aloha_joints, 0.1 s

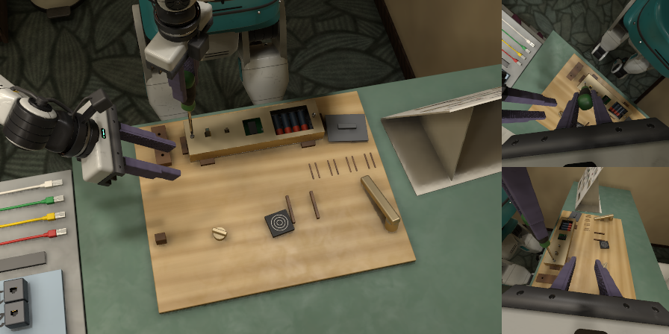R joints 90 62 -87 99 -52 67 -60, 465 -157 980, 0 71 -71, 100 0 0, 46. L joints 112 -5 -88 84 -67 92 -40, 348 -106 1024, -2 -1 -100, -76 65 1, 29. Torso joints 321. Base. Camera 957 -140 1904, -43 12 -89, 21 98 3
[1.959, -0.084, -1.532, 1.472, -1.169, 1.605, -0.702, 0.22, 1.571, 1.077, -1.518, 1.724, -0.902, 1.173, -1.043, 0.36, 0.321, 0.000, 0.000, 0.000]

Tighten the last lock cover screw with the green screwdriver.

[1.968, -0.085, -1.522, 1.462, -1.162, 1.617, -0.706, 0.14, 1.571, 1.077, -1.518, 1.724, -0.902, 1.173, -1.043, 0.36, 0.321, 0.000, 0.000, 0.000]
